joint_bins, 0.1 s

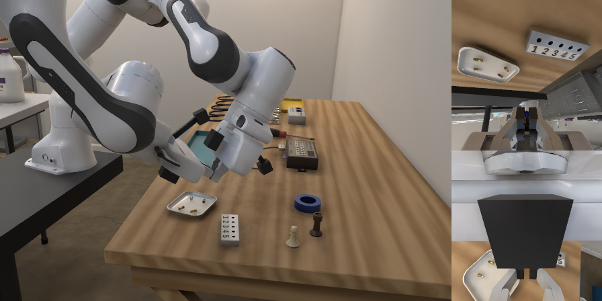R joints 21 27 14 111 -152 18 -34, 607 35 121, 75 40 -53, 51 -86 8, 6. L joints -7 43 36 90 5 68 -129, 625 45 109, -41 -33 -85, 51 -86 9, 5. Camera 832 -712 443, -22 91 -34, 97 25 3

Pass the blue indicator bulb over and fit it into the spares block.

128 128 128 128 128 128 128 15 128 128 128 128 128 128 128 51
